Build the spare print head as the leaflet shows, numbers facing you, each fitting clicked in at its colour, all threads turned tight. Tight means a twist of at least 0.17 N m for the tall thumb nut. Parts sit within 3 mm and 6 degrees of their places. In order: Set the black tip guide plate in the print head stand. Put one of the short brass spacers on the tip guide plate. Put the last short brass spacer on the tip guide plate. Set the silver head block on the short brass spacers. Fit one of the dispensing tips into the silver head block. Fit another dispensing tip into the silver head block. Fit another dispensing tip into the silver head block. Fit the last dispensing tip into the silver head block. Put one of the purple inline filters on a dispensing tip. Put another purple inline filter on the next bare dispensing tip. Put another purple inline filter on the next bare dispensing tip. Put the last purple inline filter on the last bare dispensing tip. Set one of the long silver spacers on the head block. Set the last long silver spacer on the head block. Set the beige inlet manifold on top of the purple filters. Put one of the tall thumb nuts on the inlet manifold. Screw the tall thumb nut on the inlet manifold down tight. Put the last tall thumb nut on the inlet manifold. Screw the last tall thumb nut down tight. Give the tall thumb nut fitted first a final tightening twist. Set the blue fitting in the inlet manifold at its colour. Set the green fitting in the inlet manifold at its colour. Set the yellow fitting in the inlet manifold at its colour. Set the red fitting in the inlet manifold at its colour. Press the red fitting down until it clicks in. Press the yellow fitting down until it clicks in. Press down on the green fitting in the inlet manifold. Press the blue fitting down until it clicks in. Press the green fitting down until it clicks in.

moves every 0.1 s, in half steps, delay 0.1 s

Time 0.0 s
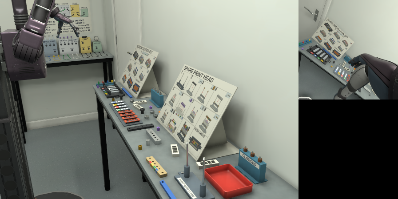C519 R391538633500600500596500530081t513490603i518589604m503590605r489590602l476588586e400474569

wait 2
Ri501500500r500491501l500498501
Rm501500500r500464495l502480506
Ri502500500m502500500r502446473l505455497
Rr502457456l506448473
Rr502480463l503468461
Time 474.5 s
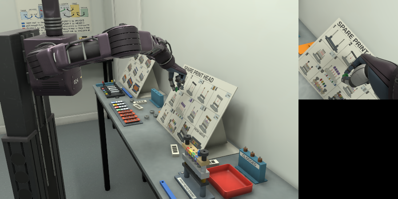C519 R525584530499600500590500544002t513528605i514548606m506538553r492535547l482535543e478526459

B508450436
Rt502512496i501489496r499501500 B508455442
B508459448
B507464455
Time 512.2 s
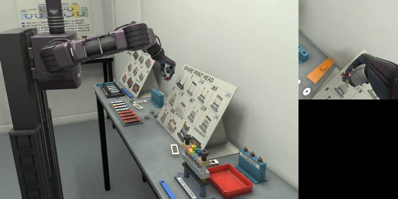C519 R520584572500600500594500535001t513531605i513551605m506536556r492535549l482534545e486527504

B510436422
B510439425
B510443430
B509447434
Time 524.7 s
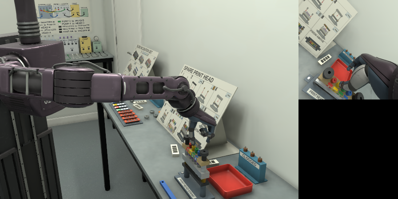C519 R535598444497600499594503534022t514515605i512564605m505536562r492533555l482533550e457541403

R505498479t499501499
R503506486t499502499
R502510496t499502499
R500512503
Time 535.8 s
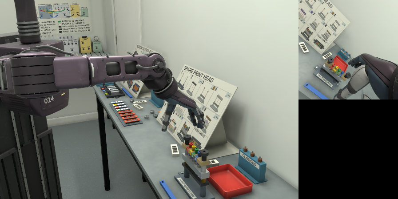C519 R519581434498600499594502534081t512489603i517586605m503589605r490590602l477585587e443530388

hold
hold
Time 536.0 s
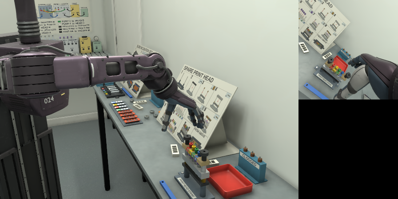C519 R519581434498600499594502534081t512489603i517586605m503589605r490590602l477585587e443530388

hold
hold
hold
hold
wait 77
done
